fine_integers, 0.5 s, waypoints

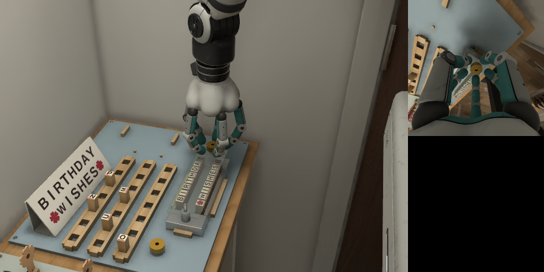R 451 -276 63, 0 0 -100, -95 30 0, 35, tips 0 -26 146, 25 -8 147, 16 21 146, -15 20 146, -25 -8 147. Base. Camera 234 445 597, 25 -78 -57, -95 -31 0
45060,-27591,6315,18554,-25346,-34,3537,0,-2552,14617,2483,-813,14677,1555,2076,14608,-1550,2037,14646,-2467,-812,14656,0,0,0

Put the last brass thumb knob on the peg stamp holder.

45385,-24486,8750,26651,-16600,-20,3563,0,-2563,14617,2445,-816,14690,1556,2097,14605,-1574,2041,14664,-2460,-822,14583,0,9,5
